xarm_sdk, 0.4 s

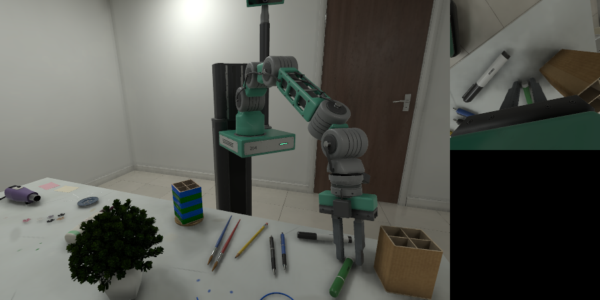R 718 -96 18, 24 -8 -97, 89 42 19, 28. Camera 1009 -512 392, -90 35 -25, 37 93 -4
arm.set_servo_cartesian([718.0, -96.4, 18.3, 169.0, 9.7, 113.2])
arm.set_gripper_position(219)

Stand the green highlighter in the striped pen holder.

arm.set_servo_cartesian([717.6, -96.9, 17.4, 169.0, 9.7, 113.3])
arm.set_gripper_position(67)
